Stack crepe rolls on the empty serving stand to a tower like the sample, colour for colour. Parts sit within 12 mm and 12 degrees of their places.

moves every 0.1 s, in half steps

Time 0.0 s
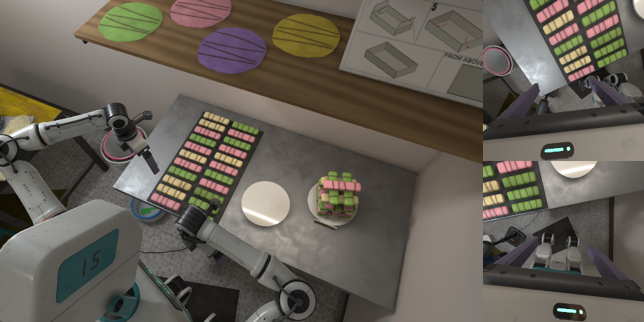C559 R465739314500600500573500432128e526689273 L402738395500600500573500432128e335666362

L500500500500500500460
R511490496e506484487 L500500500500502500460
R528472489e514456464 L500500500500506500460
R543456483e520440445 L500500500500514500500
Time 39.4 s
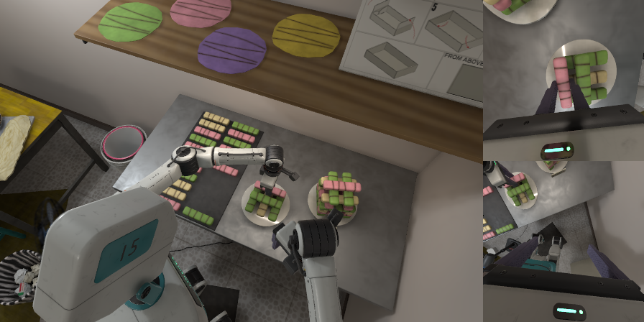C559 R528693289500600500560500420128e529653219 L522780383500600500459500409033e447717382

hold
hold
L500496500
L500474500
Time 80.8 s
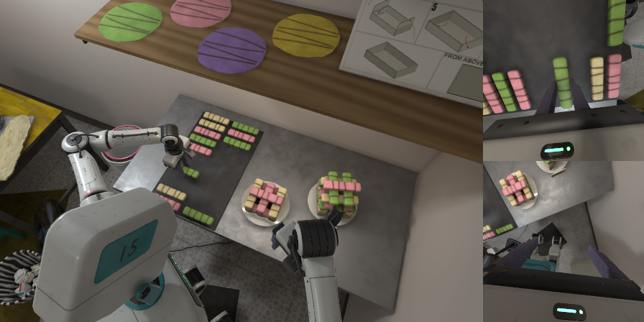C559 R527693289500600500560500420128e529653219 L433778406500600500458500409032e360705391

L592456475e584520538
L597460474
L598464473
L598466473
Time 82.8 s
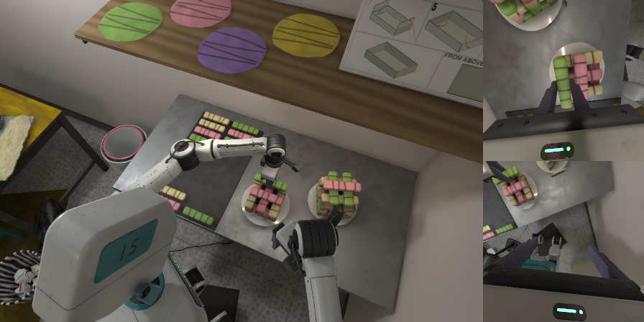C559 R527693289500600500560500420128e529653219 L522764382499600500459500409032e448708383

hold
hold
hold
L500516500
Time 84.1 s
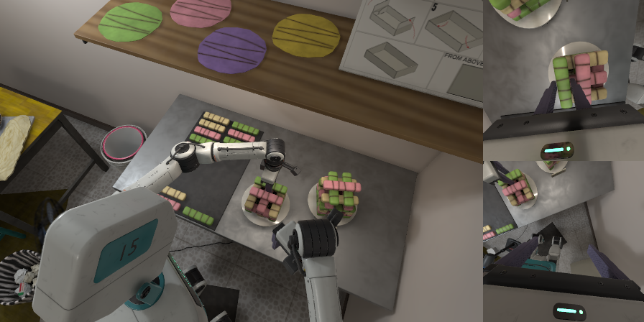C559 R528693289500600500560500420128e529653219 L522770383500600500460500408036e447712383

L500476500
L498454504
L474448523e476472522
L447458548e451480539
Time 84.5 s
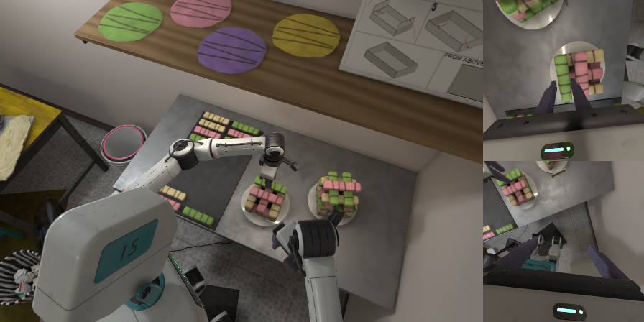C559 R528693289500600500560500420128e529653219 L521764383500600500460500409036e445708385

L428474567e432494546
L420490572e420500546
L418500573
L419506575
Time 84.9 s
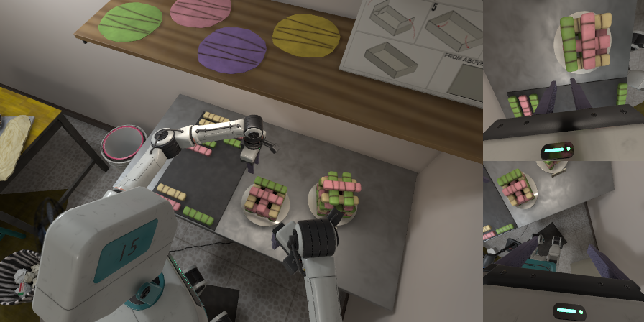C559 R527693289500600500560500420128e529653219 L502759400500600500460500408036e429707395

L419510575
L419516575500500500500
L421522574
L422526573
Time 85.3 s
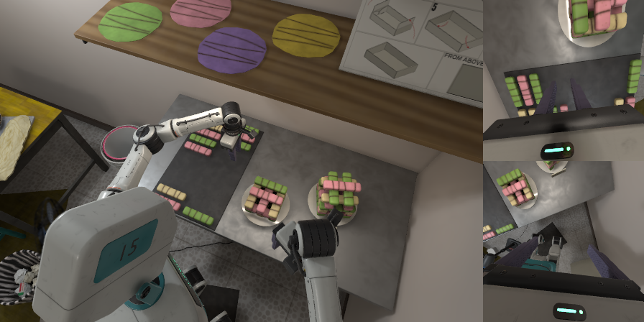C559 R527693289500600500560500420128e529653219 L484762417500600500460500409036e412709400

L421530571e435502509
L421530574
L421528574
L421528571
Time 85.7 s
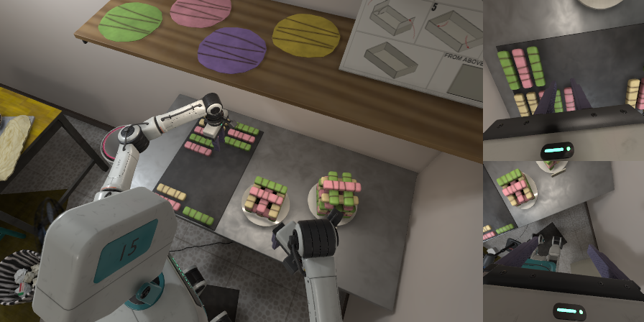C559 R527693289500600500560500420128e529653219 L467769433500600500460500408036e399710401

L425528569
L429528564
L442526554
L454522544
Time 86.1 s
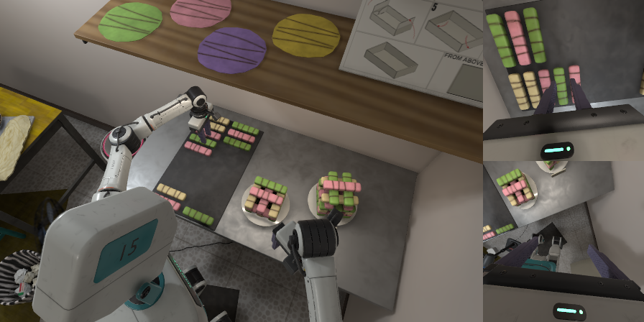C559 R527693289500600500560500420128e529653219 L451775446500600499460499409036e392711400

L468518531
L477516521
L490518511
L498518504
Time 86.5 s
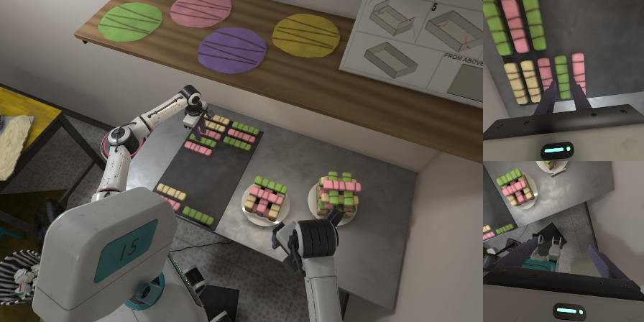C559 R527693289500600500560500420128e529653219 L446779451500600500460500408036e391712400

L502510499
hold
hold
L500500500
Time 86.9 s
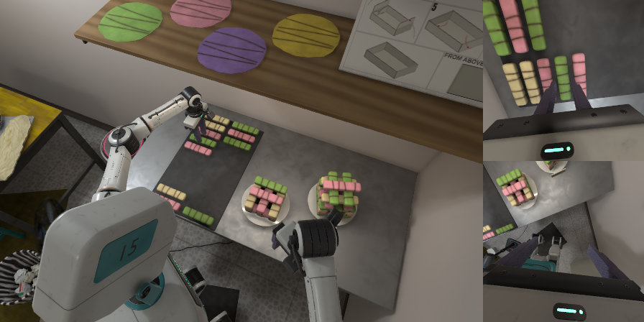C559 R527693289500600500560500420128e529653219 L446780451500600500460500408036e391713400

L500504500
L502518499500502500500
L503534498
L503538498500502500500
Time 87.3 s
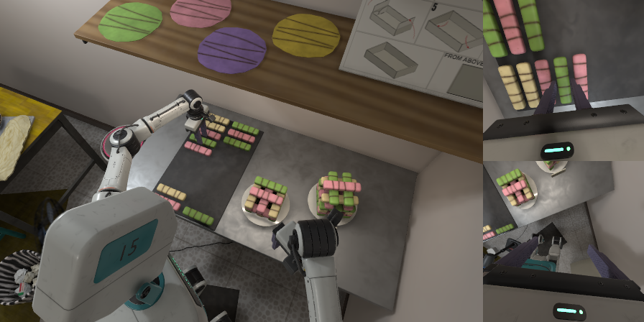C559 R527693289500600500560500420128e529653219 L446784451500600500459500409036e392714400

L500530500500502500495e499502498
L500522500
L500514500
L500508500
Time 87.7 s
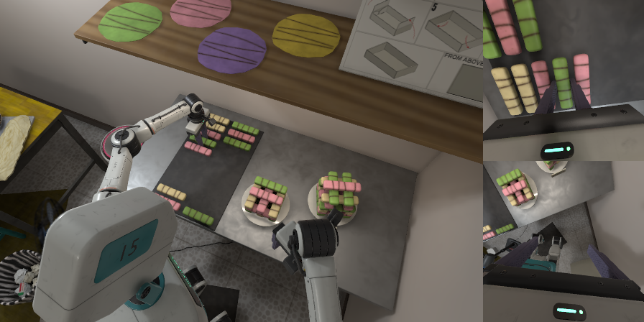C559 R528693289500600500560500420128e529653219 L447790451500600500458500409033e392715400

hold
hold
hold
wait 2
L500476500
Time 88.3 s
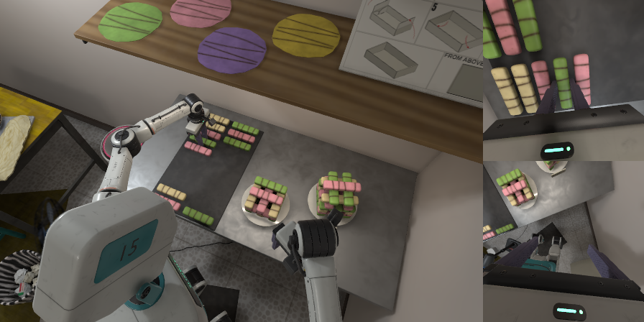C559 R528693289500600500560500420128e529653219 L446790451500600500458500409031e392715400

L504452495
L519438474
L536438448
L548448429
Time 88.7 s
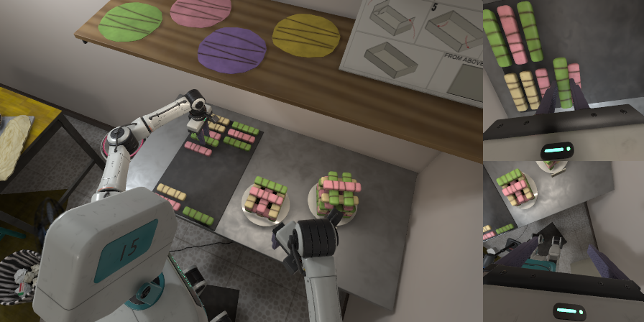C559 R527693289500600500560500420128e529653219 L452776443500600500458500409031e390712400

L556460419500498500500
L560466414
L560468414e527494502
L560468414e534490503
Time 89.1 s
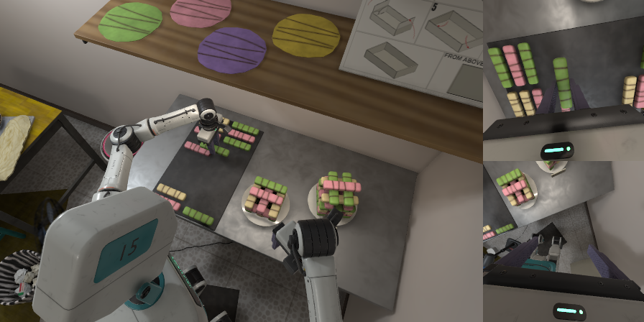C559 R527693289500600500560500420128e529653219 L464770427500600501459501409031e393711401

L560470414
L560470414
L560470414
L560476414
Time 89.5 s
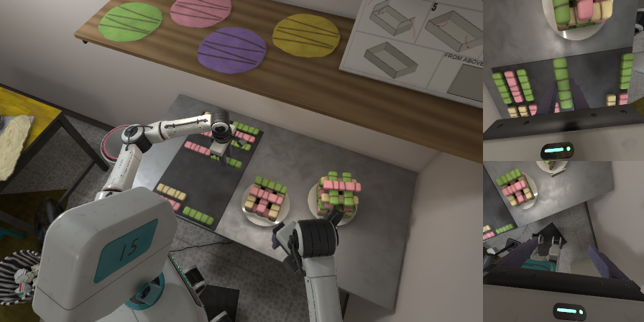C559 R527693289500600500560500420128e529653219 L479762406500600501459501409031e404710401

L561482412
L563490411e565498488
L563494411e568496485
L561498412e574500479
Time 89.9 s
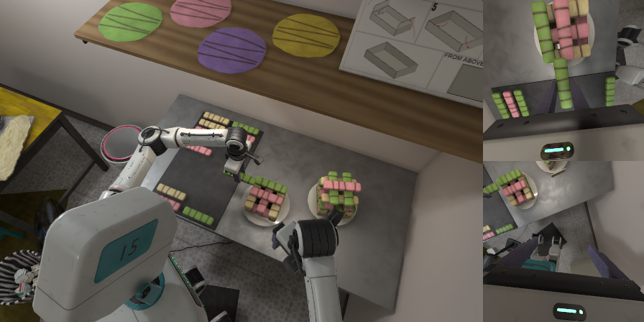C559 R528693289500600500560500420128e529653219 L491760388500600501459501409031e418710398

L562502413e573500474
L561502416
L556502419
L549504431
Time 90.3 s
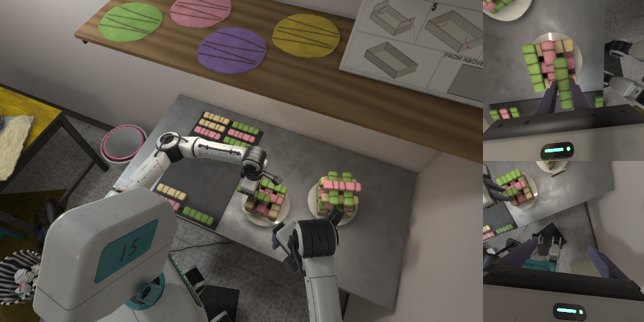C559 R528693289500600500560500420128e529653219 L506761368500600501459500409031e435710391

L539506444
L527506460
L518510475
L510514489
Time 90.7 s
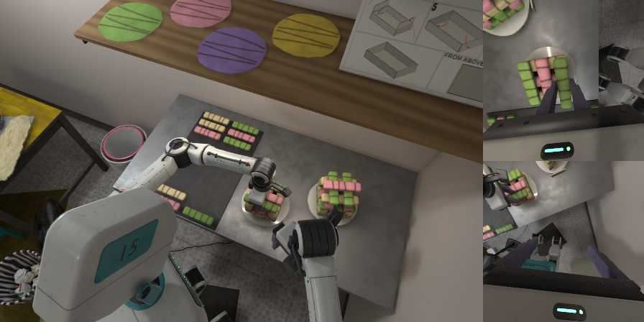C559 R528693289500600500560500420128e529653219 L511762360500600501459500409031e443711386

L502516496
L500510500
hold
hold
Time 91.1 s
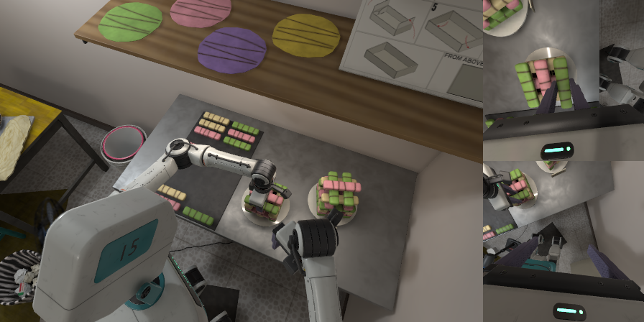C559 R527693289500600500560500420128e529653219 L512765360500600500459500409031e443712386

L500518500500498500500
L500534500
L500530500
L502514499500500500505
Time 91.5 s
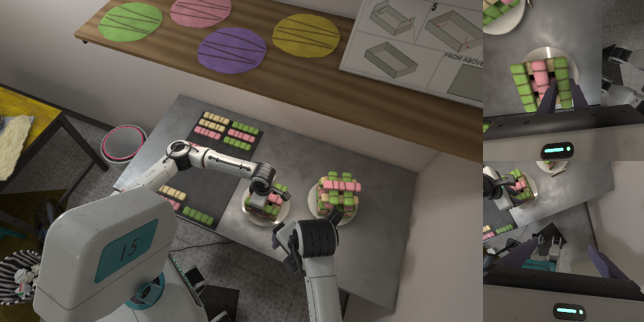C559 R528693289500600500560500420128e529653219 L512770360500600500460500408031e442714386

hold
L500502500
hold
hold
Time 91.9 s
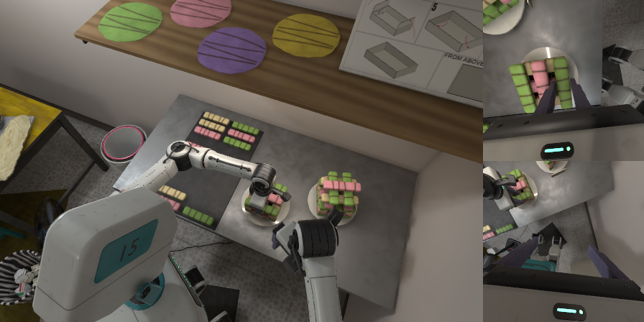C559 R528693289500600500560500420128e529653219 L512771360500600500460500409036e442715386

hold
L500496500
L500474500
L496452505
L478450525
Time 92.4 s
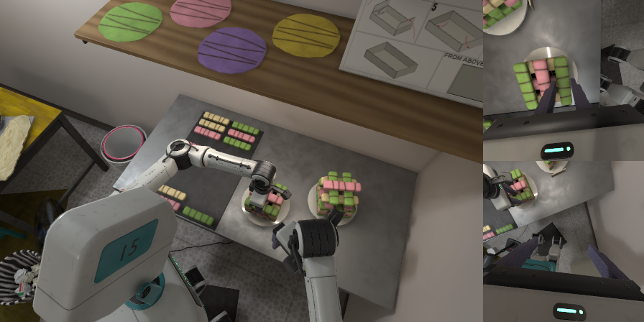C559 R528693289500600500560500420128e529653219 L511765360500600500460500409036e443712386

L455460553e453462535
L441476568e431462544
L435488574e420482541
L433496575
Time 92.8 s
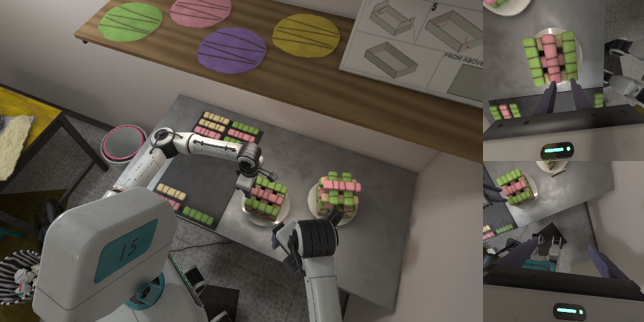C559 R527693289500600500560500420128e529653219 L499759374500600500460501408036e428706395

L434498577
L432502576
L432504576
L434508577500502500500
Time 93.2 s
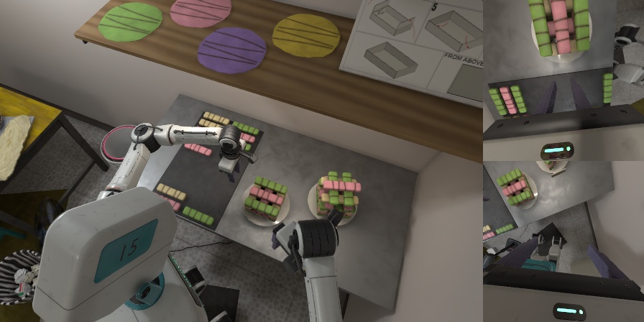C559 R527693289500600500560500420128e529653219 L484759391500600500460500409036e411707400

L434514577
L435520574
L437524573e436496502
L435530574
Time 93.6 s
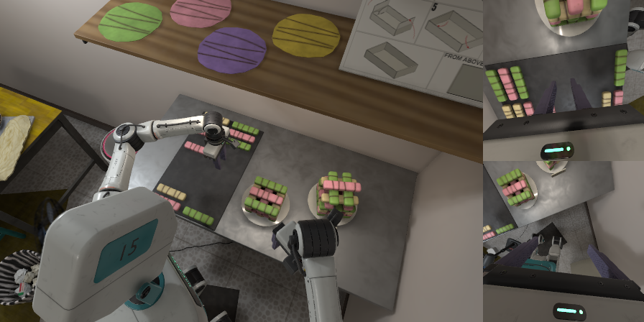C559 R527693289500600500560500420128e529653219 L470764407500600500459500409036e395708401

L438530575
L437530573
L437528573
L439530572
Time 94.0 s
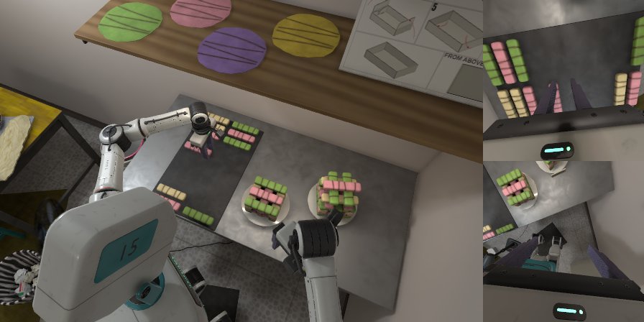C559 R527693289500600500560500420128e529653219 L456770424500600500459500409036e384708400

L440530571
L448526562
L459522548
L471520534
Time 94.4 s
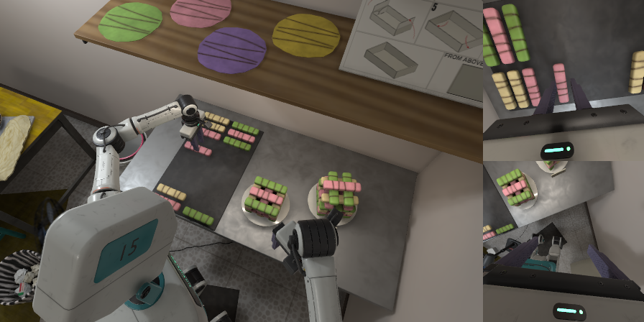C559 R527693289500600500560500420128e529653219 L445776436500600500459500409036e379709399

L482518520
L492518510
L498518504
L500510500
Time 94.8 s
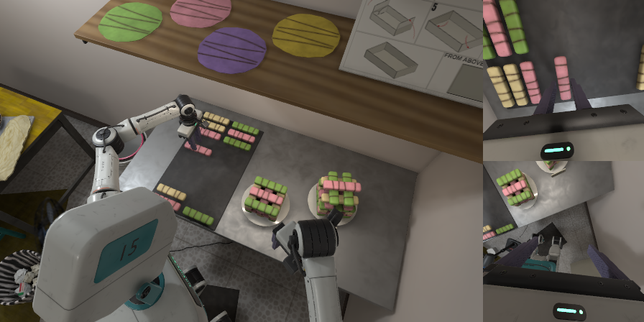C559 R527693289500600500560500420128e529653219 L441780440500600500459500409036e379710398

hold
hold
L498520501
L498538504
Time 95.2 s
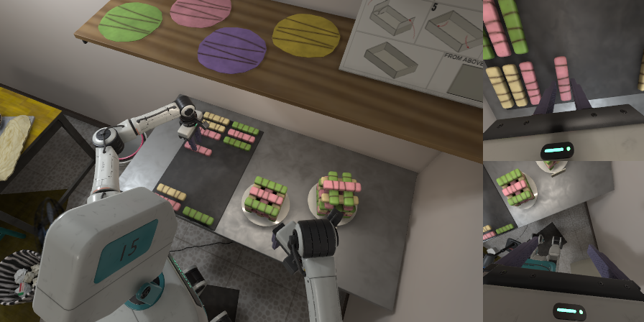C559 R528693289500600500560500420128e529653219 L441782440500600500459500409036e379711398

L499538503
L501530502500500500495
L500522500
L498514501
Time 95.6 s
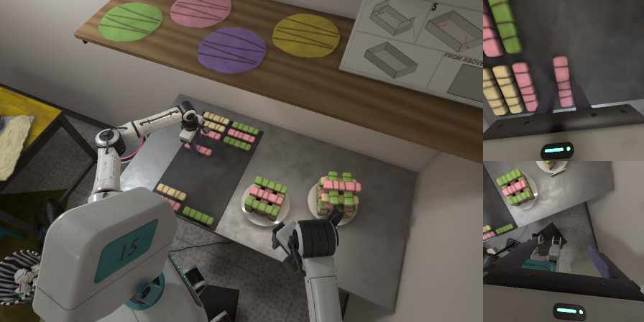C559 R528693289500600500560500420128e529653219 L441789441500600500459500409034e380713398

L498508501
hold
hold
hold
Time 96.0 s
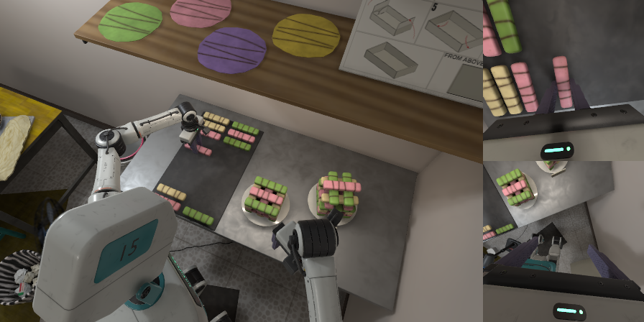C559 R527693289500600500560500420128e529653219 L441790441500600500459500409032e380713398

hold
L500476500
L504450495
L524436478500496500500
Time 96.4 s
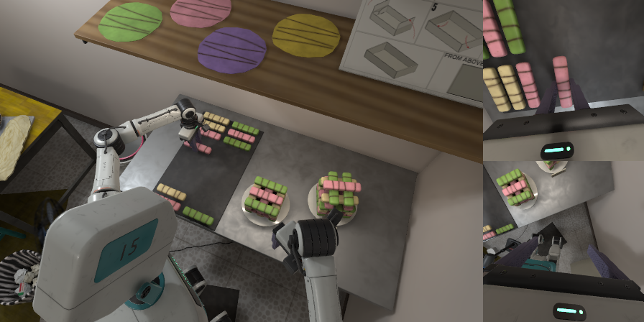C559 R527693289500600500560500420128e529653219 L442783440500600500459500409032e379712398

L546436460500492500500
L563444446500484500500
L571454436500474500500
L576462433498462501500e549494508
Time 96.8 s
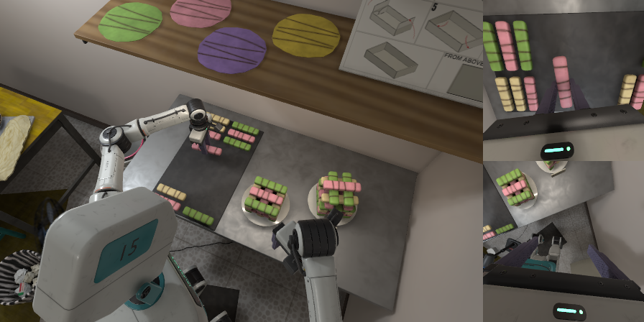C559 R527693289500600500560500420128e529653219 L456772427500600501474501403032e385710400

L578464432498456501500e558494507
L578464432500452500500e564494506
L577464430500452500500e565494503
L577466430497452499500
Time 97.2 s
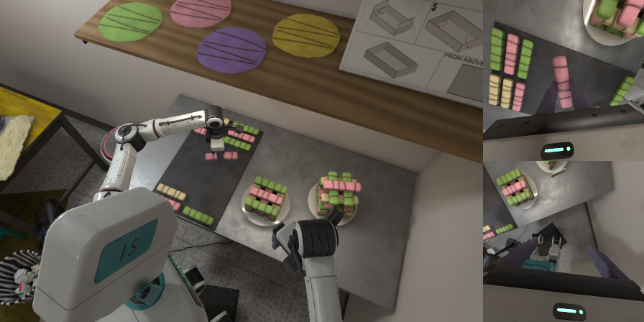C559 R528693289500600500560500420128e529653219 L471765414500600501505501400032e398709401

L578468432499452498500
L578474432500452500500
L579482429500452500500
L580490428499452498500
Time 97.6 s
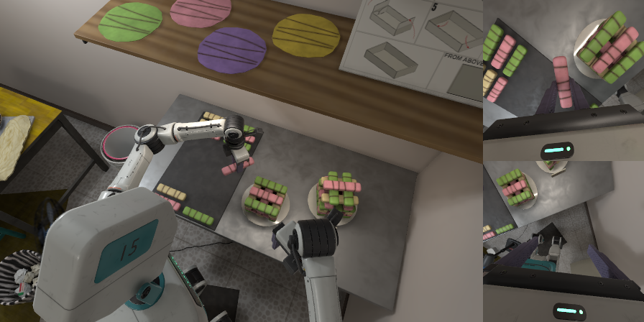C559 R528693289500600500560500420128e529653219 L491759397500600501545501411032e416708399

L580496428499452498500e579492476
L581498430500452500500e585494467
L581500430500452500500e584498461
L579502429499452498500e577496458
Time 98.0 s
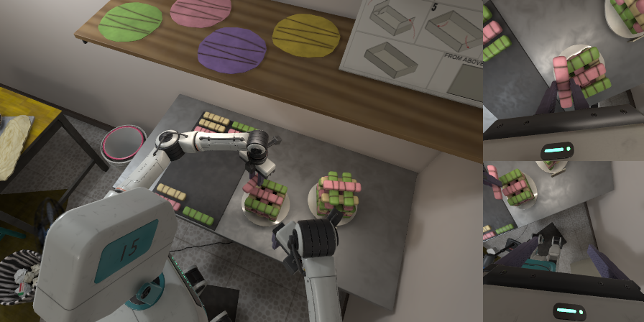C559 R528693289500600500560500420128e529653219 L509759381499600500574501433032e435707392

L573500435499454498500
L563500446499460498500
L552504455502470499500
L537506468502480499500
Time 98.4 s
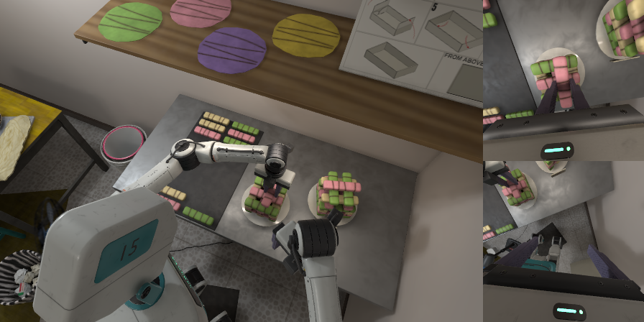C559 R528693289500600500560500420128e529653219 L522759369499600500590501455032e449706382

L524508478499488498500
L511514491499494498500
L503518498
L500512500
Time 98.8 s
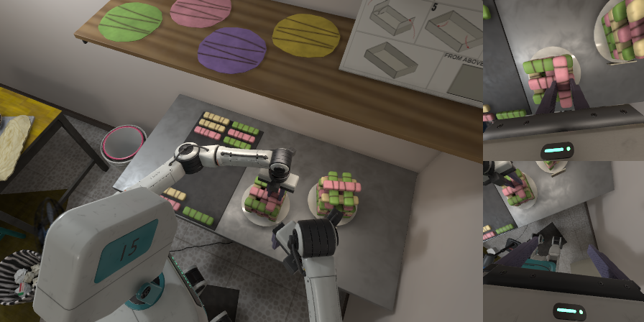C559 R527693289500600500560500420128e529653219 L525762367500600500591500459032e452708379

hold
hold
L499510498
L499520498
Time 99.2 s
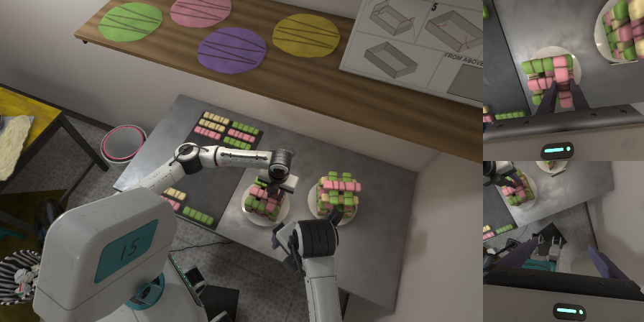C559 R527693289500600500560500420128e529653219 L524763367500600500591500459032e451709379

L500516500
L500508500500500500504
hold
hold
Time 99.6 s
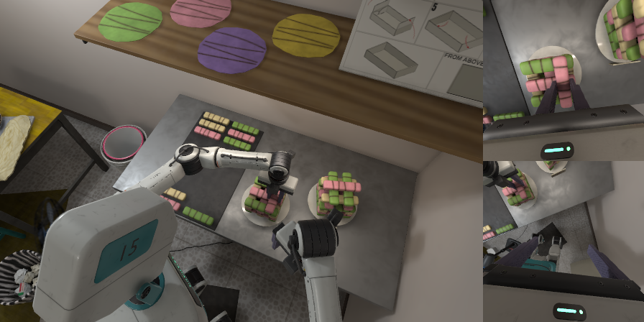C559 R527693289500600500560500420128e529653219 L524766367500600500591500459033e451710379

hold
L500496500
L500474500
L496452505
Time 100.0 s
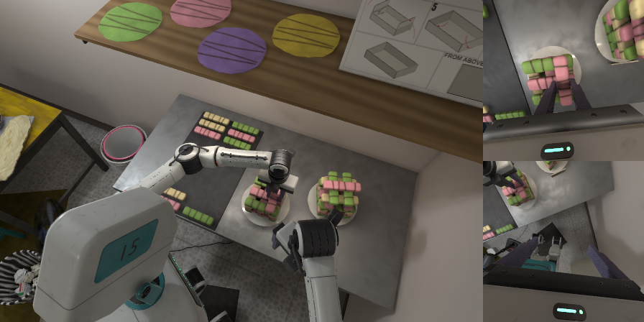C559 R528693289500600500560500420128e529653219 L524762367500600500591500459036e451709379

L474450523500504500500
L447460544500508500500
L429476560500514500500e428488555
L422488564500520500500e418480557
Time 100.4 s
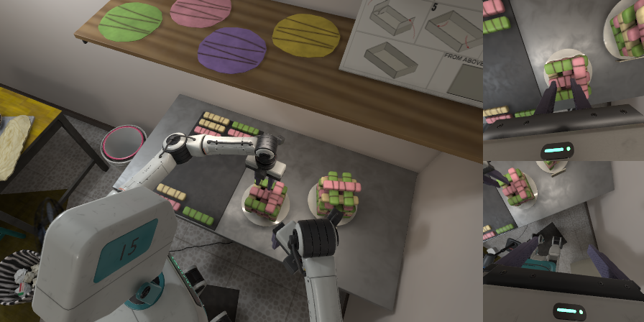C559 R527693289500600500560500420128e529653219 L512754378500600500588500452036e442705387

L420496565500528500500e416484551
L420500565499534503500e419500540
L421500566499538503500e424502532
L420502565498538501500e419502528
